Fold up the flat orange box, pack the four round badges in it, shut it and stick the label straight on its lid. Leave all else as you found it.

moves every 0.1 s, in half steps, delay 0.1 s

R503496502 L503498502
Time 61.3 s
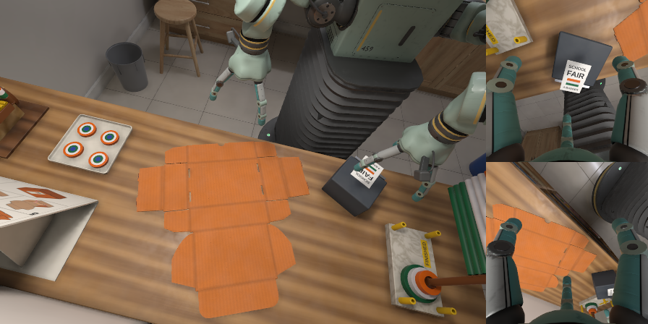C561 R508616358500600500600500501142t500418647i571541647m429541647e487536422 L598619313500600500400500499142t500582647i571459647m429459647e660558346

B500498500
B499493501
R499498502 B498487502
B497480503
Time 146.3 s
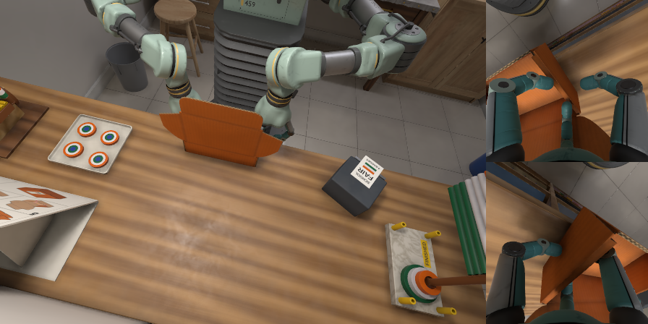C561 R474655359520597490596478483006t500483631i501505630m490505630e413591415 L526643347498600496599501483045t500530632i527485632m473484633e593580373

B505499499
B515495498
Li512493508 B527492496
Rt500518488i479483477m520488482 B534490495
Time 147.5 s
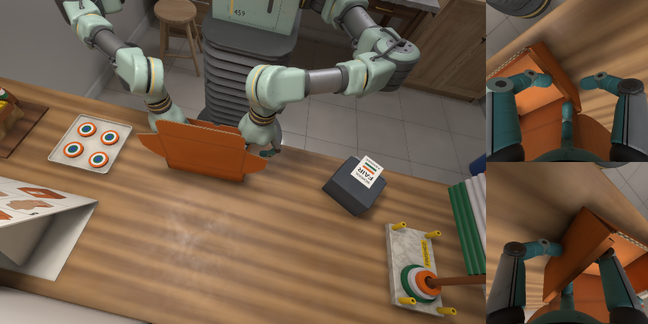C561 R463655344520597490596479482006t500484631i501505632m490506631e404591401 L515642333498600497598501481047t500530632i530485633m474485632e583580356

Li495493505
hold
Li494493505
hold
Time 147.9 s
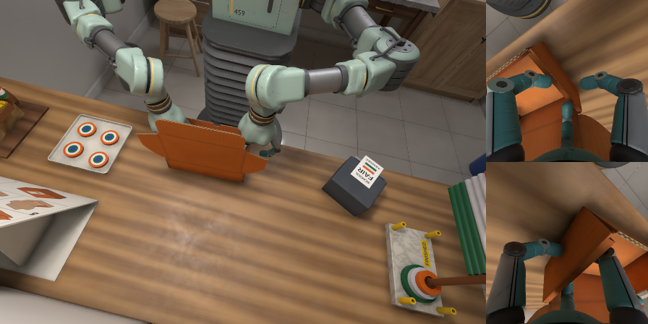C561 R463655344520597490596478482006t500484631i501505632m490506631e404591401 L515643333498600497598501481047t500530632i529484633m474485632e583580356

Li495494505
hold
R500500500500500500500 L500498500500500500500i502497505
Li505498506m500499501
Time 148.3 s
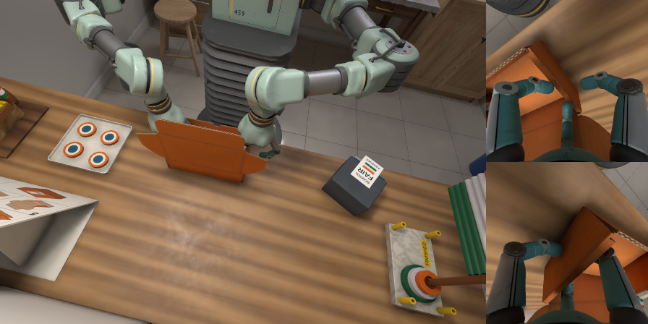C561 R463655344520597490596478482006t500484631i501505632m490506631e404591401 L515643332498600496598501481043t500530632i520481632m474485632e583581356

Rt500514491i481484479m517489485 L502490501t500504504i514493512m493495508
Rt500511494i485487485m513492490 L501478506t500509510i520490514m490494512
Rt500509495i488488488m510494492 L498460513503496507500t500510511i522490513
R502500501t500508496i490490491m508495494 L491442523512488521500t500507507i509500503m496497505
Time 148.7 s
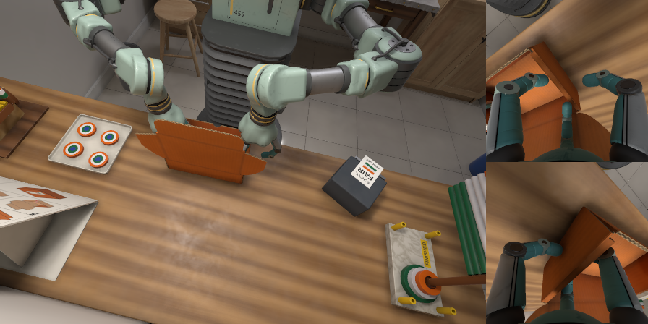C561 R463655344519598490596479482006t500484632i501505632m490506631e404590401 L515641332498600497598502481064t500537640i535474646m466480641e583579357

Rt500507496i492491493m507496495 L484442533522480538500t500505504i499506497m499499502
Rt500506497i493492494m506497496 L476462537532472552500t500502500i496506496
Rm505498496 L471484538536468560500t500500499
Rt500505497i494493495m505498497 L465494539539466562500
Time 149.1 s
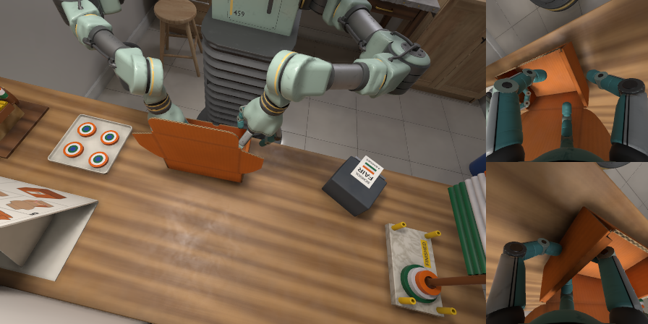C561 R463654344520598490596479482006t500483632i501504632m490505631e404590401 L511632338473596509596527496069t500542645i537478645m463479645e591582358

Rm504498497 L459498540538466564500
L448500542538466564500
L434504544538466564500
Rt500505498i495493495 L419506545538466564500t500501500
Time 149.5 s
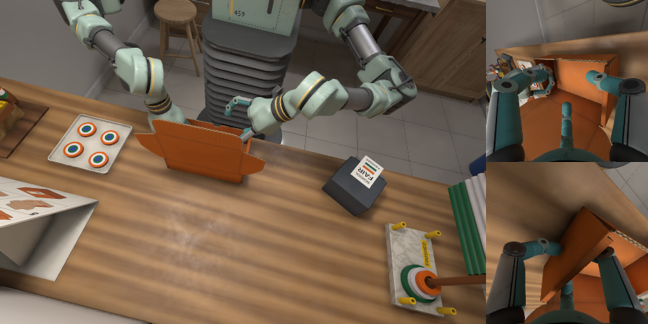C561 R463654344520598490596479482006t500483632i501504632m489506631e404590401 L502631346435574520576559527068t500541644i537479645m463479645e601602362

L407510545536470560500
L397514542530476548500
Rm504498498 L394520535520482534500
L397524528
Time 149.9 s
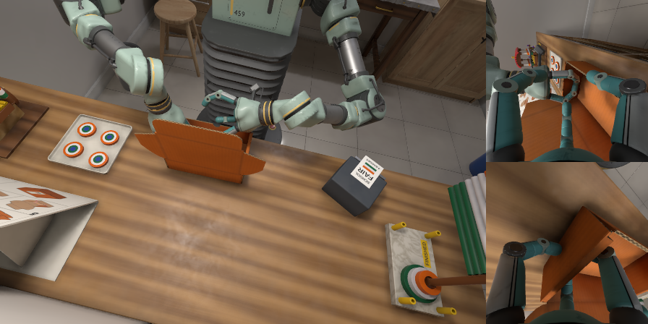C561 R463654344520598490596479482006t500483632i501504633m489506631e404590401 L484633353412543519546572552069t500542644i537479645m463479645e599626368

L407524520503496507500
L421518515
L443510511e444518500
L471504506
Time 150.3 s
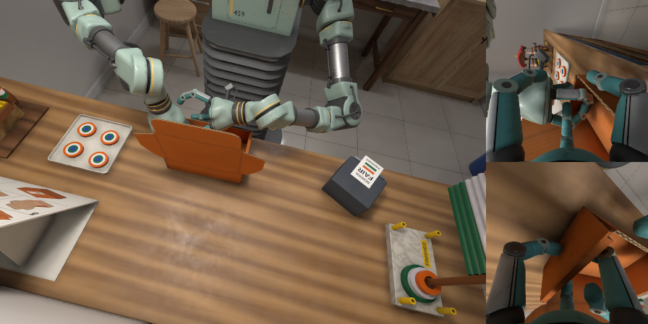C561 R463654344520598490596479482006t500483632i501504633m489506631e404590401 L467637357409537518541573556069t500542644i537479645m463479645e586634369

hold
hold
hold
hold
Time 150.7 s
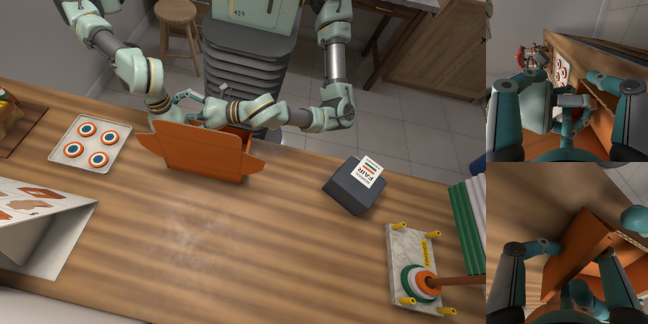C561 R463654344520598490596479482006t500483632i501504633m489506631e404590401 L465637357409538517541573555069t500542644i537479645m463479645e582636369

hold
L502496504
L504496505
hold
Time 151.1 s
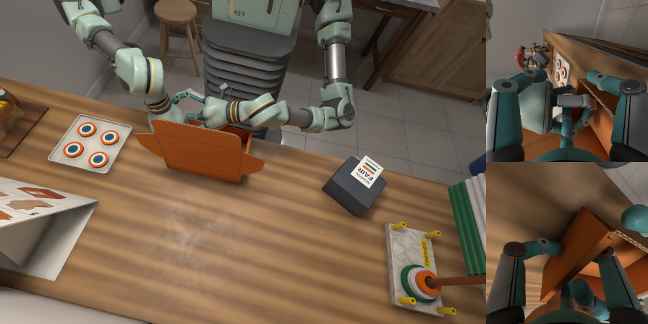C561 R463654344520598490596479482006t500483632i501504633m489506631e404590401 L465637357409538517541573555069t500542644i537479645m463479645e582636369

hold
hold
L499502502
L498506503
L498510503
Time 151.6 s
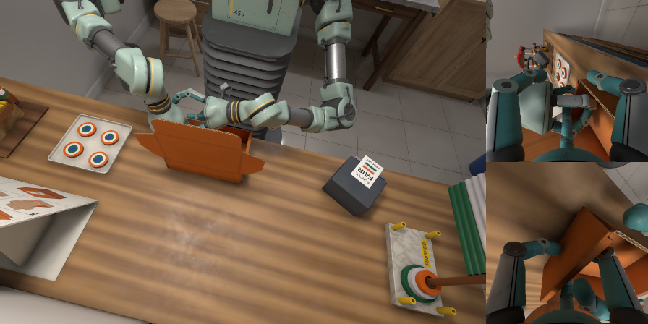C561 R463654344520598490596479482006t500483632i501504633m489506631e404590401 L465638358409538517541573555069t500542644i537479645m463479645e582636369

L499512502
L502512501
L502512501m500501499
L503514502
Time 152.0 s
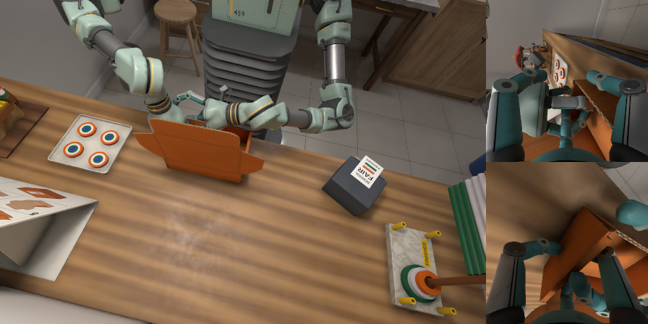C561 R463654344520598490596479482006t500483632i501504633m489506631e404590401 L465640358409537517540573555068t500542644i537479645m465476645e582637370

R502504501 L503514502
L503514502
L503514502m495507501
Lm493508501
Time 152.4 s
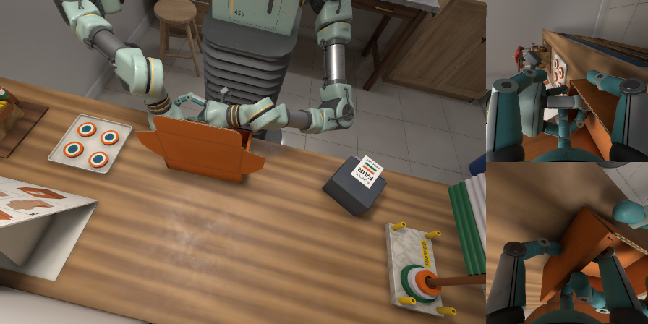C561 R463654344520598490596479482006t500483632i501504633m489506631e404590401 L465641358409537517540574554068t500542644i537479645m469473643e583638371

Lm492510501
L500510503m491511501
Lm490511501
Lm489512502
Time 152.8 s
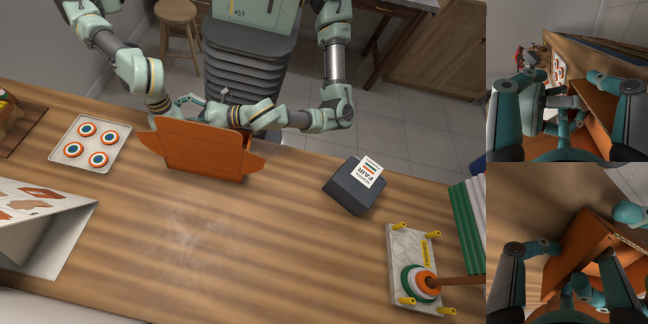C561 R463654344520598490596479482006t500483632i501504633m489506632e404590401 L465641357409537517540574554068t500542644i537479645m469473643e583638371

Rt500504498i495494496m503499498 L500506503t500497497i496502495m496512496
R500502500502500504500t500499501i503499500m498502501 L501492506t500492493i490506488m505513490
R500500500501500508500t500490505i519508506m486508506 L501476508t500488489i490506489m506513490e493496495
R500498497502498511500t500481507i530514507m479512508 L506466509t500489492i492505493m506510494e494500498
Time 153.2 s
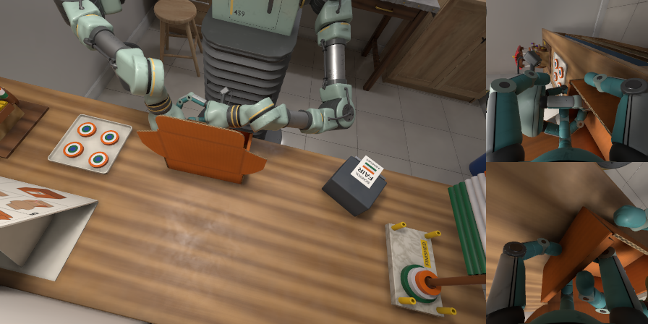C561 R463655343517598491597481482013t500480634i506506634m486508633e405590400 L465640358409538517541573555049t500534637i528484635m473483635e583638370

R501494498502498511500t500481507i530514506m481511507 L517462504i498501498m498500500e499504502
R501492498504498512500i524512502 L551462497i497502499
R501492498502498514500i516508500 L588464486497502500500t500499503i494504497m506501497
R501494498502498514500t500499500i510505500 L613466475491508496500t500508506i498501500m500499500
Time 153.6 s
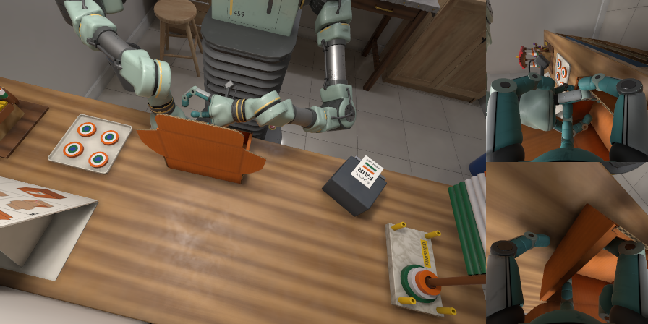C561 R462654343511599493598488483061t500462640i535520640m468518640e407588398 L471635357409538517541573555043t500528633i524486633m471484635e584638371

R503490500502498514500i499499501 L617468470480516491500t500500499
R501474498i494497501 L608472466467526484500t500498496m502502499
R501456498i493496500 L596478468456534479500
R503436500 L586482468450538477500
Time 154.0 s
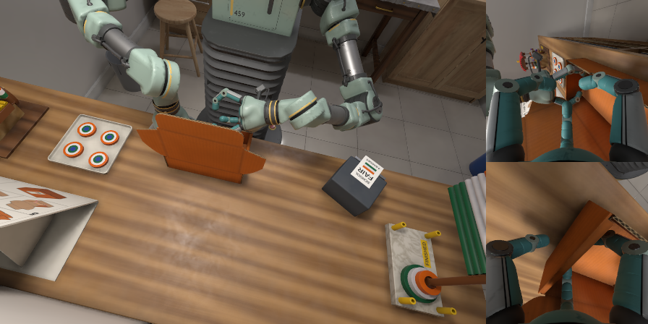C561 R462651342504600494599495484062t500462640i536520641m467519640e411583396 L494630351415549522553577535039t500528633i523487633m475486633e602625369

R498426503 L582482467449540476500m502501499
R465432515503500502500 L582484467447540475500m501500500
R427446527507500505500i499500500 L581484469447542475500
R399462532508500506500 L581486469447542475500
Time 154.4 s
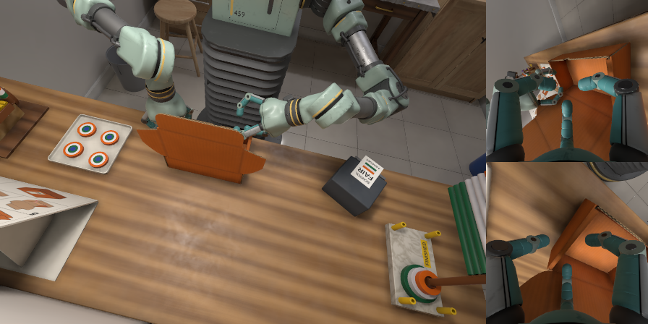C561 R459640343503600495599496484061t500462640i534519640m467519640e410577397 L507628345428566522567574499038t500527632i523487633m476487633e606613366

R388474531507500505500 L578484469447540475500
R386488522505500503500 L574484469446540479500
R386502515505500503500 L563482466447544485500
R388518506 L548482463447546495500
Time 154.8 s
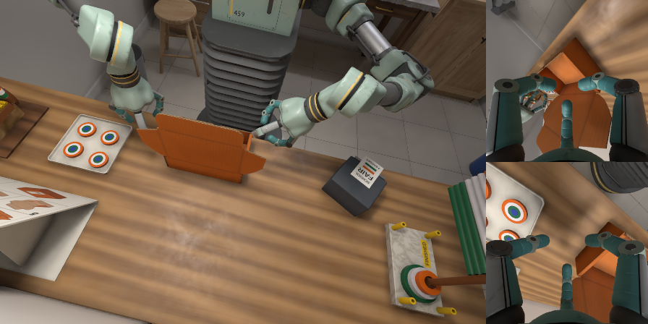C561 R439636348501600499599499484060t500462640i534519640m467519640e400572406 L522626339443581514571557458038t500527632i523487633m476487633e612600366

R388530499 L533480460452548503500
R387536496 L518478457453550511500
R395534496 L508476457455552515500
R430522499 L501476457456552520500
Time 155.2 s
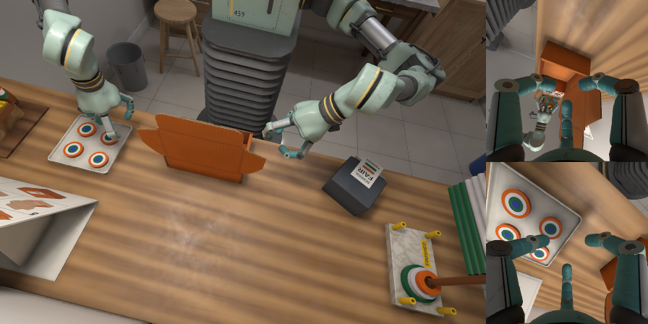C561 R416643348500600500599500484060t500462640i533519640m467519640e392576414 L528622329443582505547538420038t500527632i523487633m476487633e615594367

R468508500 L498476457458552522500
L498476457458554522500
L500476456458554522500
R503498502 L498476454458554522500
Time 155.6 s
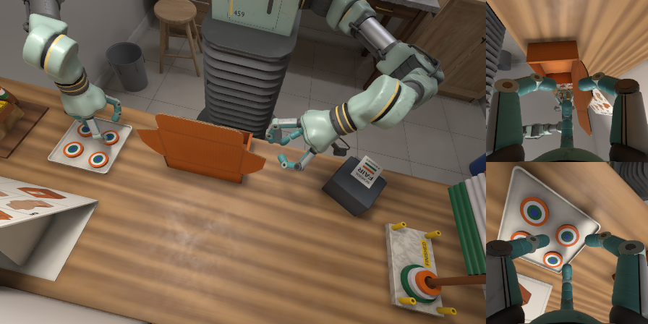C561 R411644348500600500599500484060t500462640i533519640m467519640e392577415 L527618321434575506513518403038t500527632i523487633m476487633e613594366

L497478459461550521500
L497484473472534515500
hold
L500496500
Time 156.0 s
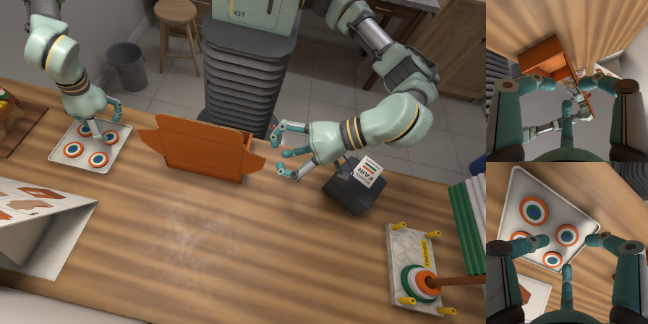C561 R412644348500600500599500484060t500462640i533519640m467519640e392577415 L526615315428569509488501401038t500527632i523487633m476487633e609594364

hold
R500496503
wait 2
R499496504
hold
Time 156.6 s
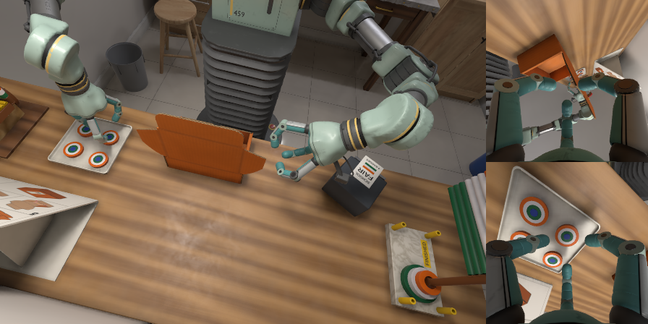C561 R412644348500600500599500484060t500462640i533519640m467519640e391577415 L526615315428569508488500401038t500527632i523487633m476487633e610594364

R499496504
hold
hold
R499522502500486500500
R499546502500472500500
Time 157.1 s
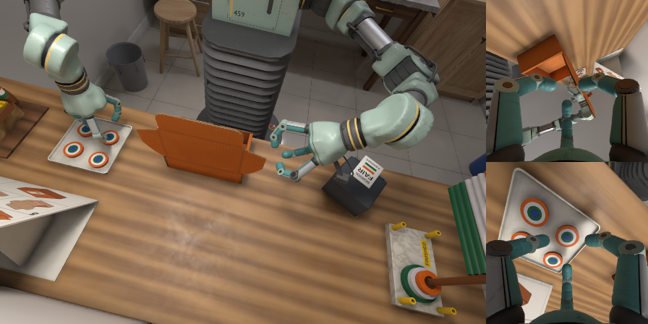C561 R411644348500600500599500484060t500462640i533519640m467519640e391577416 L526615315428569508488500401038t500527632i523487633m476487633e610594364

R499562502500472500500
R499558502500482500500
R500546503
R502532501
